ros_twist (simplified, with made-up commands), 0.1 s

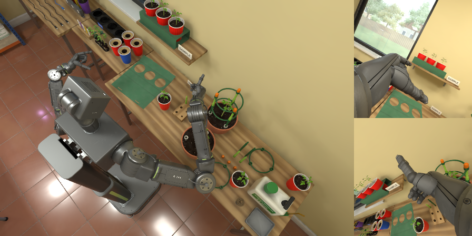R 515 -146 1255, 26 92 -29, 90 -34 -26, 0, tips 87 55 52, 17 31 94, 5 34 93, -8 32 89, -23 62 91. L 307 428 1158, 69 -70 -17, -71 -62 -33, 61, tips 13 11 103, 13 -89 104, 5 -36 63, -8 -33 56, -18 -33 51. Base. Camera 14 -468 2091, 34 28 -90, 67 -75 3

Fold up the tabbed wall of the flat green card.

right_twist: {linear: {x: 0.000, y: 0.003, z: 0.000}, angular: {x: 0.00, y: 0.00, z: 0.00}}
right_gripper: {position: 0.000}
right_thumb: {thumb_x: 0.000, thumb_y: 0.000, thumb_z: 0.000}
right_index: {index_x: 0.000, index_y: 0.000, index_z: 0.000}
right_middle: {middle_x: 0.000, middle_y: 0.000, middle_z: 0.000}
right_ring: {ring_x: 0.000, ring_y: 0.000, ring_z: 0.000}
right_little: {little_x: 0.000, little_y: 0.000, little_z: 0.000}
left_twist: {linear: {x: 0.000, y: 0.000, z: 0.000}, angular: {x: 0.00, y: 0.00, z: 0.00}}
left_gripper: {position: 0.061}
left_thumb: {thumb_x: 0.000, thumb_y: 0.000, thumb_z: 0.000}
left_index: {index_x: 0.000, index_y: 0.000, index_z: 0.000}
left_middle: {middle_x: 0.000, middle_y: 0.000, middle_z: 0.000}
left_ring: {ring_x: 0.000, ring_y: 0.000, ring_z: 0.000}
left_little: {little_x: 0.000, little_y: 0.000, little_z: 0.000}
cmd_vel: {linear: {x: 0.109, y: 0.270}, angular: {z: 0.23}}
